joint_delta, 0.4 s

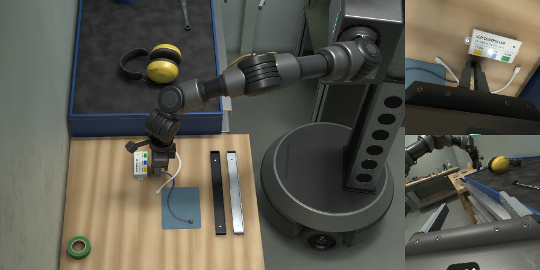R joints 35 43 -28 133 -43 4 -105, 433 -71 130, 18 98 -7, 98 -19 -4, 110. L joints -63 143 17 58 -44 43 -52, 615 583 14, 8 2 -100, 19 -98 0, 9. Torso joints 639. Camera 382 1718 1634, 6 -62 -78, -99 -13 3

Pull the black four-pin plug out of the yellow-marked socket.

R500500500501500500500500 L515493503520498481503491
